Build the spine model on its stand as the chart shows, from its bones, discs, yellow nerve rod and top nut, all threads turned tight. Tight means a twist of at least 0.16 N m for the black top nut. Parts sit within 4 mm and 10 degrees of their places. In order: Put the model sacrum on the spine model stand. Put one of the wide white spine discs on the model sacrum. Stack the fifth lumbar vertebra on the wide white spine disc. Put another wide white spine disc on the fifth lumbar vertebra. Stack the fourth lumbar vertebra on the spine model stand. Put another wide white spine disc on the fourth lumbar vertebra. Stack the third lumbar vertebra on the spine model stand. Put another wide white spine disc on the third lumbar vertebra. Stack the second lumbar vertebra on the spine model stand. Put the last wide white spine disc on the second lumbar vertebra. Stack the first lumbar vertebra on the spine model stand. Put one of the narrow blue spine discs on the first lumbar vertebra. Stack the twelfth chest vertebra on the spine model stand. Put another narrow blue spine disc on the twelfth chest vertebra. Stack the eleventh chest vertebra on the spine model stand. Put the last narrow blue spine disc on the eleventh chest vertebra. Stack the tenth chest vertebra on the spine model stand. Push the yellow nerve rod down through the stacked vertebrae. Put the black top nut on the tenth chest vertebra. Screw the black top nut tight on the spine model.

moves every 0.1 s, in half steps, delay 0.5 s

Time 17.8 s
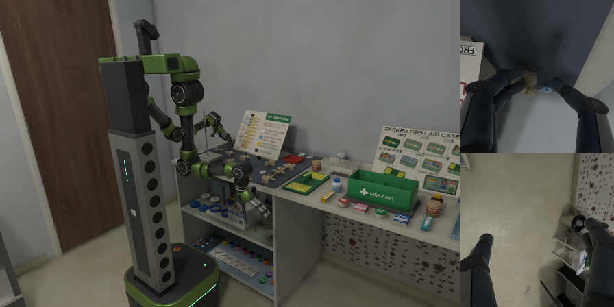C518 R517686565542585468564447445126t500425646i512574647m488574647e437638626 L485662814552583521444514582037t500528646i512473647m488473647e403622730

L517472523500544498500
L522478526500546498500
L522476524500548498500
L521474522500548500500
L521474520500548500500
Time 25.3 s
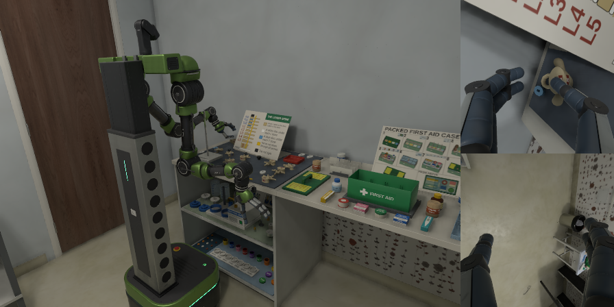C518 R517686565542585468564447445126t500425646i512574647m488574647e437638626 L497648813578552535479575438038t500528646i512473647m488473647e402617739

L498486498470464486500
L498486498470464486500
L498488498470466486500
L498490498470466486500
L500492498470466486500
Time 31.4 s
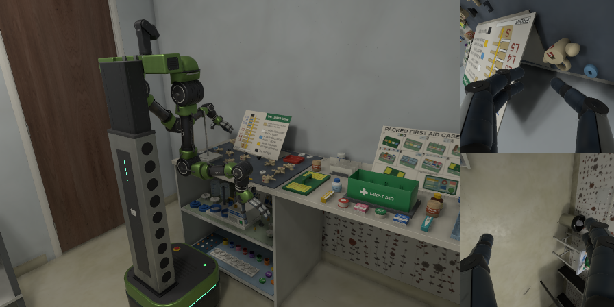C518 R517686565542585468564447445126t500425646i512574647m488574647e437638626 L492644815573563471489552585038t500528646i512473647m488473647e403611747

L511516506531526511500
L516526500525522509500
L512522499
L506514499507506503500
L502504498
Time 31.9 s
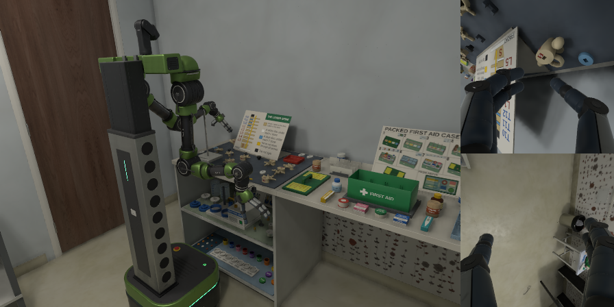C518 R517686565542585468564447445126t500425646i512574647m488574647e437638626 L492644817560575473507529595038t500528646i512473647m488473647e405609748

hold
hold
hold
L507508492500498500500
L516522488500496500500
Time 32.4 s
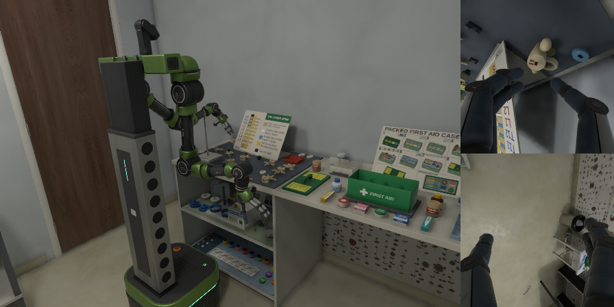C518 R517686565542585468564447445126t500425646i512574647m488574647e437638626 L495648818551583477520514597038t500528646i512473647m488473647e408608747

L523536483500494500500
L527544484
L526544486
L524540488502498500500
L516532490
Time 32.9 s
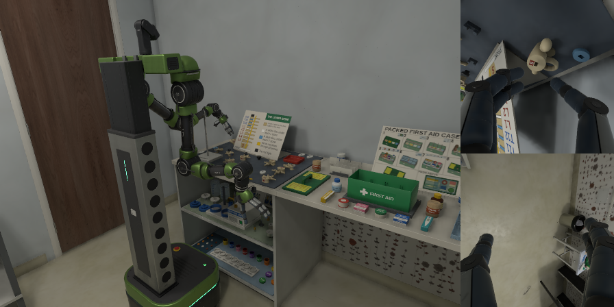C518 R517686565542585468564447445126t500425646i512574647m488574647e437638626 L495649817551583478519514597038t500528646i512473647m488473647e408608747

L513526493
L509518494
L507512496
hold
hold
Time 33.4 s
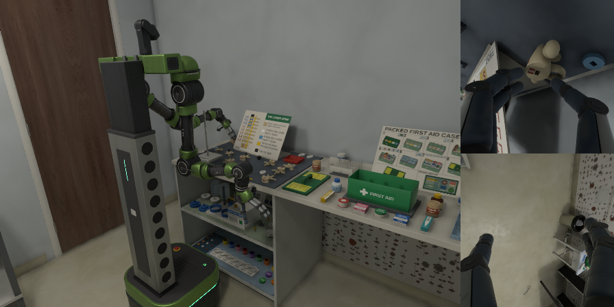C518 R517686565542585468564447445126t500425646i512574647m488574647e437638626 L501658814552583479517514598038t500528646i512473647m488473647e410608745

L499506496t500501500
hold
hold
L501506496
L503504497
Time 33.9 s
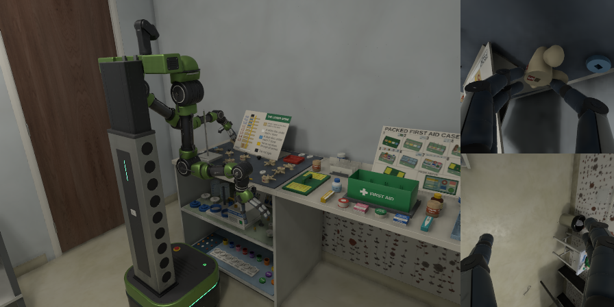C518 R517686565542585468564447445126t500425646i512574647m488574647e437638626 L503660814552583480516513598037t500527645i512473647m488473647e412607745

L508504498t500502501
L508504498
hold
hold
Lt500501501
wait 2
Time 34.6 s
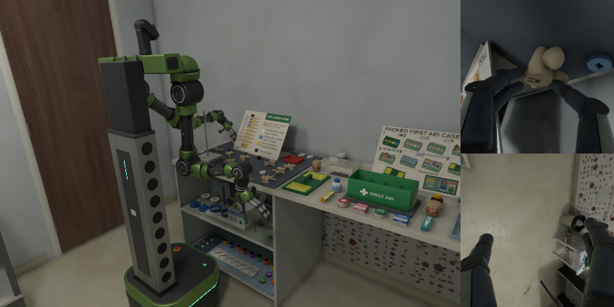C518 R517686565542585468564447445126t500425646i512574647m488574647e437638626 L504661814552583481516513598037t500527645i512473647m488473647e412606745

Li500505500m500506500
Lt500500499
Li500505500m500506500
Li500506500m500505500
Lt500497500i500502499m500502499
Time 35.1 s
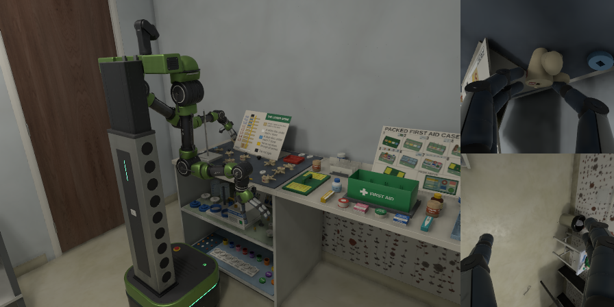C518 R517686565542585468564447445126t500425646i512574647m488574647e437638626 L505660814552583481516513598038t500528646i512473647m488473647e413605745

Lt500493499i500503498m500504498
Lt500490498i500505498m500506498
L498504498
Li500506498m500507498
Li500507498
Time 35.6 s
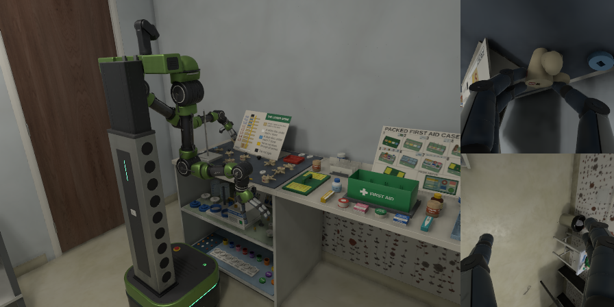C518 R517686565542585468564447445126t500425646i512574647m488574647e437638626 L505661814552583480516513598033t500528645i512478647m488478647e413605745

hold
hold
R508476492497500495500 L498494500
R519450485492500490500 L501482504
R532420477488500482500 L503454514
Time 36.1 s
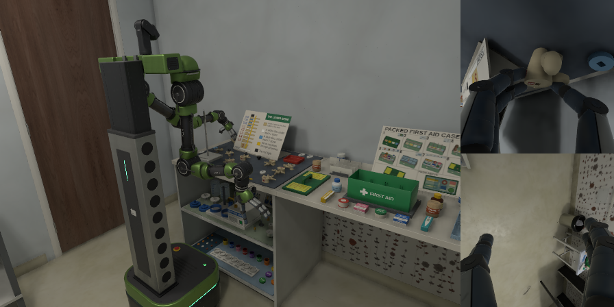C518 R517686565542585468564447445126t500425646i512574647m488574647e437638626 L505661814552583480516513598030t500525644i512478646m488478647e413605745

R539402471483500477500 L501426524501500496500t500496500i500504499m500505499
R542390466482500475500 L485402536502498491500
R541386464482500475500 L469390544503498485500t500495499i500505499m500506498
R542384466482500475500 L451384548506496482500t500493498
R542384466482500473500 L439386546508498480500t500492498i500506498m500507498
R540384469480500474500 L428388536512498479500
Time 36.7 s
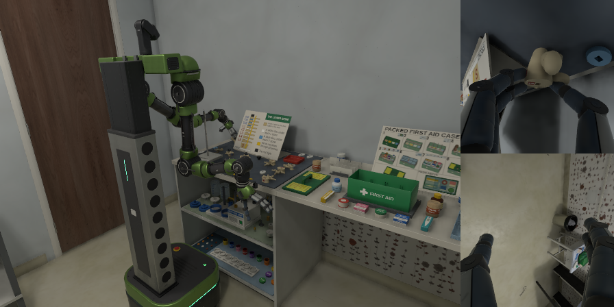C518 R520679563546581465561442447126t500425646i512574647m488574647e438638625 L505659815552583480516514598030t500526645i512478646m488479647e414604746

R540384467480500474500 L425388529511500477500
R540384469480500476500 L422386517514502479500
R540384469482500475500 L422384509516504480500
R540384469482500475500 L425384496516504480500
R538384469482500475500 L429382487518504482500
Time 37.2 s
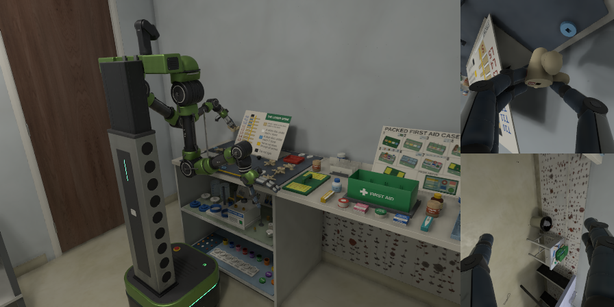C518 R531653555561565454548424456126t500425646i512574647m488574647e443639622 L498635825561577484516508598030t500526645i512478646m488479646e409605749

R538382469482500475500 L433382476519506484500
R538382469482500475500 L440380468519508484500
R536382469482500475500 L448380458519508485500
R537384471483500477500 L456380450519508485500
R531394475485500479500 L469378441520508487500
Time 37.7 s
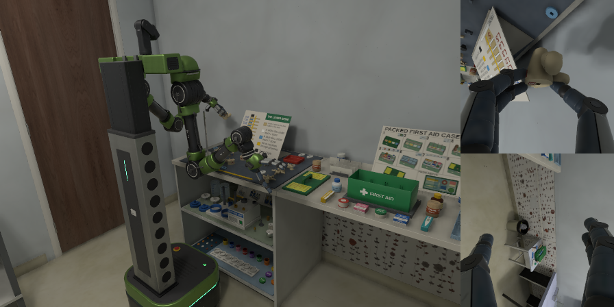C518 R539631549570548447535413466126t500425646i512574647m488574647e450639616 L484613828571570491517496599030t500526645i512478646m488479646e399611750

R526412478488500482500 L482378436518510488500
R515442486 L493380434518510488500
R507470492 L505382429516508488500
L513384428514508489500
R498496498498500498500 L519384428512508489500
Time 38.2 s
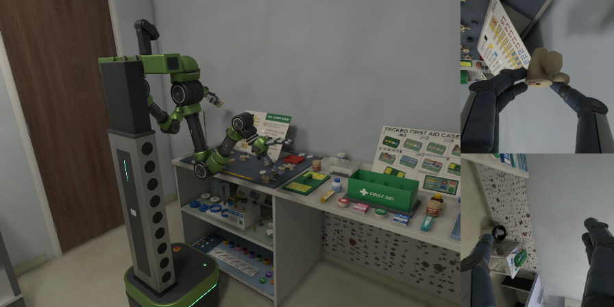C518 R548604542577527442518404479126t500425646i512574647m488574647e462637607 L472586821579561498520478596030t500526645i512478646m488479646e394614749

L525386427511508487500
L529388426511508487500
L531388426510508488500
L530388424509508486500
L530388424507506486500
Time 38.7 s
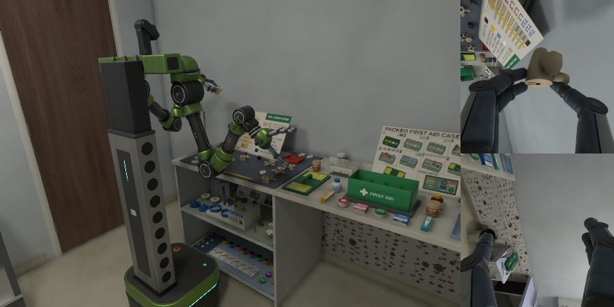C518 R551594540578520441512402483126t500425646i512574647m488574647e468634602 L472561807584554500523465591030t500526645i512478646m488479646e397610751

L530390424507506484500
L528390424507506484500
L526388424509506484500
L524386425509506484500
L520386426509506484500
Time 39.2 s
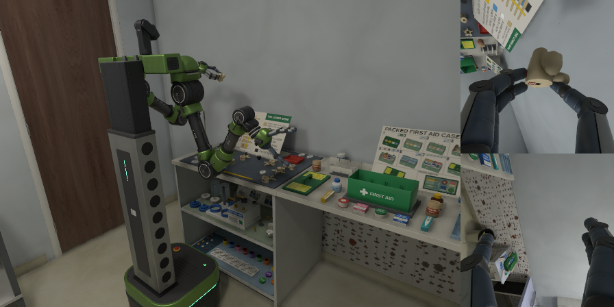C518 R551594540578519441512402484126t500425646i512574647m488574647e468635602 L478537791588547499524457587030t500526645i512478646m488479646e407601754

L516386425511506483500
L512386426511506483500
L508384426513506483500
L506384427513506483500
L502384428515506482500
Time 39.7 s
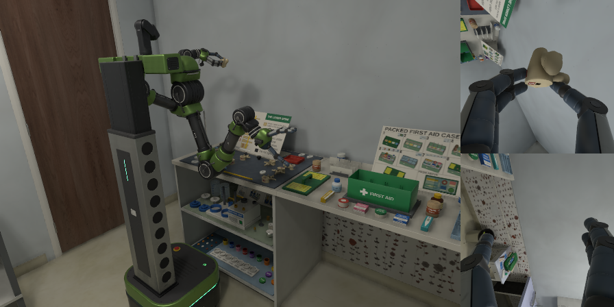C518 R551594540578519441512402484126t500425646i512574647m488574647e467635602 L485514776593537498522449583030t500526645i512478646m488479646e420589754

L502382428515506482500
L500382428514506480500
L500382428514506480500
L500384426514504480500
L500384426515504482500
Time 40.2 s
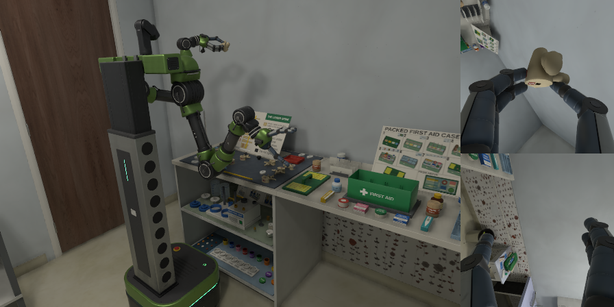C518 R551594540578519441512402484126t500425646i512574647m488574647e467635602 L488490760596526496519440578030t500526645i512478646m488479646e432573751

L501386424515504482500
L501390424513504483500
L500400428511504483500
L501416438507504486500
L499444459
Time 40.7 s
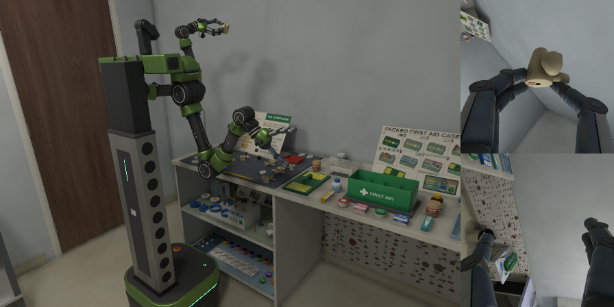C518 R551594540578519441512402484126t500425646i512574647m488574647e467635602 L489466745599514494514430570030t500526645i512478646m488479646e442556744

hold
L494490493
hold
L494498499500500498500
L496498499
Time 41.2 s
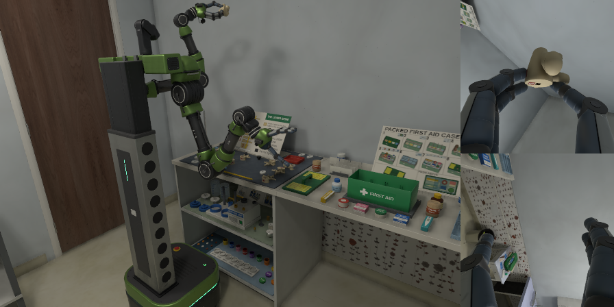C518 R551594540578519441512402484126t500425646i512574647m488574647e467635602 L491445730600504492508424564030t500526645i512478646m488479646e449541732

hold
hold
hold
R494496499 L494500501
hold
